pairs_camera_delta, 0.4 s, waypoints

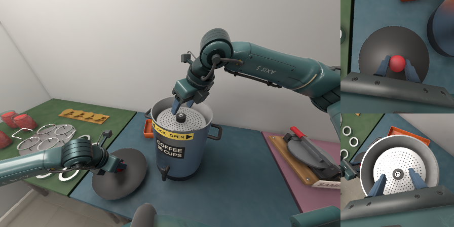R 42 -22 417, -25 54 80, 80 -36 49, 62. L -213 211 495, 16 51 85, 92 23 -31, 40. Base. Head -10 36. Camera 543, 0 -81 -59

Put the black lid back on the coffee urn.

R: position x=+60 y=-42 z=-42 rotation rx=+0.0 ry=+2.1 rz=+1.5 | L: position x=+2 y=-81 z=-57 rotation rx=+0.1 ry=-0.1 rz=+0.0 grip=-10 | head pan=+0.0 tilt=-0.1
